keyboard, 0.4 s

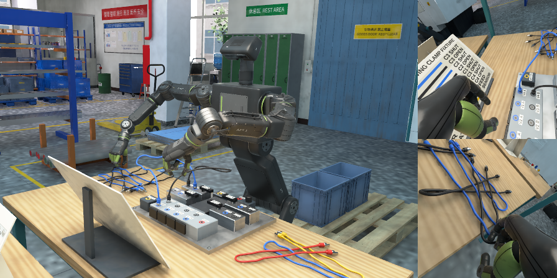R -440 606 1908, 1 100 0, -31 0 -95, 12, tips 17 28 106, 18 66 107, 6 43 74, -10 41 66, -21 39 60. L -90 382 1165, 3 95 30, 100 -1 -10, 15, tips 15 -26 124, 15 -68 126, 6 -43 74, -10 -40 66, -21 -39 60. Base. Camera 612, 1 23 97, 100 -3 0

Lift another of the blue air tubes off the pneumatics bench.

R> d2 f18 w4
